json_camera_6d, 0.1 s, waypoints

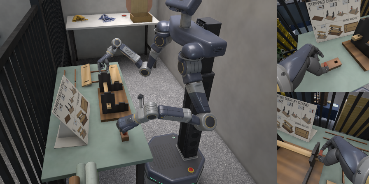R -250 -139 1585, 9 99 11, -98 11 -17, 8, tips 15 31 124, 17 62 125, 7 45 62, -10 43 56, -22 42 51. L -76 190 1206, -11 48 87, 98 -11 18, 24, tips 15 -20 124, 15 -73 125, 6 -43 74, -10 -40 66, -21 -39 60. Base. Camera 916, 0 -84 -55
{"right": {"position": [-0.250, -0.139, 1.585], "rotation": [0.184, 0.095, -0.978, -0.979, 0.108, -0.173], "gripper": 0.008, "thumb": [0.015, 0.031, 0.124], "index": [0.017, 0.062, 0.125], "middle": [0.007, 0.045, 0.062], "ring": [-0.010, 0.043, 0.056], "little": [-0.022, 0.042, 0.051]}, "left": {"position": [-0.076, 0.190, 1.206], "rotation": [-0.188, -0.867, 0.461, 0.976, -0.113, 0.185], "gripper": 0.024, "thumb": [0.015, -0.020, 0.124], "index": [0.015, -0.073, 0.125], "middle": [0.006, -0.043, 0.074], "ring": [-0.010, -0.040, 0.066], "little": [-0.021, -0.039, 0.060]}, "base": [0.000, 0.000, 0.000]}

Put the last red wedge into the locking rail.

{"right": {"position": [-0.250, -0.139, 1.585], "rotation": [0.184, 0.095, -0.978, -0.979, 0.108, -0.174], "gripper": 0.000, "thumb": [0.018, 0.052, 0.117], "index": [0.019, 0.043, 0.118], "middle": [0.007, 0.045, 0.063], "ring": [-0.011, 0.043, 0.056], "little": [-0.021, 0.042, 0.051]}, "left": {"position": [-0.076, 0.200, 1.213], "rotation": [-0.188, -0.868, 0.460, 0.976, -0.113, 0.185], "gripper": 0.024, "thumb": [0.015, -0.020, 0.124], "index": [0.015, -0.073, 0.126], "middle": [0.007, -0.043, 0.074], "ring": [-0.010, -0.040, 0.066], "little": [-0.021, -0.039, 0.060]}, "base": [0.000, 0.000, 0.000]}
